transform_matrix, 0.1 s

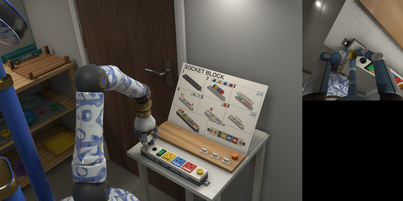R 396 240 54, 0 0 -100, 39 -92 -1, 19, tips 0 -17 146, 15 8 146, -15 9 146. Base. Camera -102 -731 934, 41 75 -52, 84 -53 -10
matrix: 0.919 0.395 -0.005 0.396 0.395 -0.919 0.004 0.240 -0.003 -0.005 -1.000 0.054; gripper: 0.019; thumb: 0.000 -0.017 0.146; index: 0.015 0.008 0.146; middle: -0.015 0.009 0.146
base: 0.000 0.000 0.000

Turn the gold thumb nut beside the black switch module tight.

matrix: 0.994 -0.107 -0.004 0.397 -0.107 -0.994 -0.004 0.240 -0.003 0.004 -1.000 0.055; gripper: 0.004; thumb: 0.000 -0.009 0.142; index: 0.004 0.004 0.141; middle: -0.005 0.002 0.141
